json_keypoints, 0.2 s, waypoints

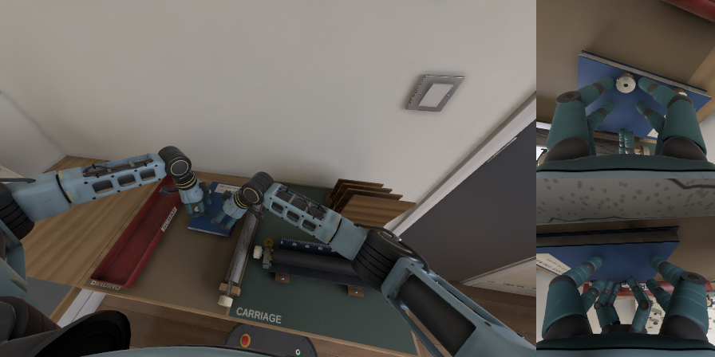R 438 216 45, 7 59 -81, -99 10 -1, 60, tips 19 -38 132, 19 38 131, -19 38 131, -19 -38 131. L 452 299 39, 2 -8 -100, 96 27 0, 31, tips 19 24 131, 19 -24 131, -19 -23 131, -19 23 131. Base. Camera 129 13 587, 67 11 -74, 16 -99 0
{"right": {"points": [430.3, 145.3, 141.9, 478.0, 211.7, 45.5, 398.7, 220.0, 44.9], "thumb": [18.5, -37.6, 131.5], "index": [18.6, 38.3, 130.7], "middle": [-18.6, 38.1, 130.8], "ring": [-18.6, -38.1, 131.0]}, "left": {"points": [449.4, 308.3, 158.7, 477.1, 305.8, 39.2, 427.5, 292.1, 39.1], "thumb": [18.8, 24.0, 131.0], "index": [18.6, -23.6, 131.0], "middle": [-18.6, -23.4, 131.2], "ring": [-18.6, 22.9, 131.2]}, "base": [0.0, 0.0, 0.000]}

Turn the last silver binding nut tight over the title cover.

{"right": {"points": [430.5, 145.1, 131.4, 478.2, 211.3, 34.5, 397.5, 219.7, 34.5], "thumb": [19.6, -35.1, 131.3], "index": [18.6, 41.9, 131.3], "middle": [-18.6, 37.6, 130.8], "ring": [-18.6, -37.6, 131.0]}, "left": {"points": [454.4, 310.5, 157.9, 478.2, 324.4, 38.3, 445.9, 284.5, 38.3], "thumb": [18.9, 23.8, 130.9], "index": [18.6, -24.3, 130.9], "middle": [-18.6, -23.2, 130.5], "ring": [-18.6, 23.3, 131.3]}, "base": [0.0, -0.2, 0.000]}
